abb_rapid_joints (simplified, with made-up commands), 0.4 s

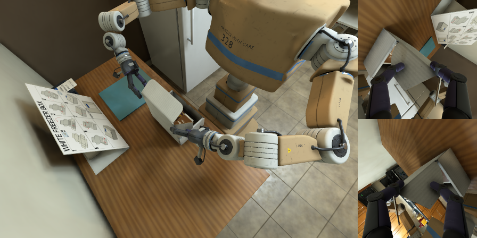R joints 86 44 -72 78 -63 29 -93, 507 -168 1006, 14 78 -61, -64 -39 -66, 57, tips 0 -37 146, 0 36 147. L joints 77 31 -55 79 -70 12 -89, 504 77 1006, 15 -78 -61, 65 -38 66, 56, tips 0 37 146, 0 -36 146. Torso joints 469. Base. Camera 634 281 1574, -25 -39 -89, -75 66 -8
T_ROB_R: MoveAbsJ [85.8,43.8,-72.2,77.7,-62.9,29.1,-93.4], v10, fine, tool0;
T_ROB_R: g_MoveTo 56.9;
T_ROB_R: Set_thumb [0.0,-37.4,146.4];
T_ROB_R: Set_index [0.0,36.1,146.7];
T_ROB_L: MoveAbsJ [76.6,30.6,-54.9,79.3,-70.1,11.6,-88.9], v10, fine, tool0;
T_ROB_L: g_MoveTo 56.4;
T_ROB_L: Set_thumb [0.0,36.5,146.2];
T_ROB_L: Set_index [0.0,-36.5,146.4];
Set_torso [468.7];
Set_base [0.0,0.0,0.0];

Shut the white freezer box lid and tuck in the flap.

T_ROB_R: MoveAbsJ [79.2,49.7,-69.8,92.8,-52.1,22.9,-92.8], v200, fine, tool0;
T_ROB_R: g_MoveTo 57.2;
T_ROB_R: Set_thumb [0.0,-37.5,146.4];
T_ROB_R: Set_index [0.0,36.9,146.7];
T_ROB_L: MoveAbsJ [69.0,33.6,-52.2,94.1,-62.6,4.4,-89.7], v150, fine, tool0;
T_ROB_L: Set_thumb [0.0,36.7,146.2];
T_ROB_L: Set_index [0.0,-36.6,146.3];
Set_base [0.0,-0.1,0.0];
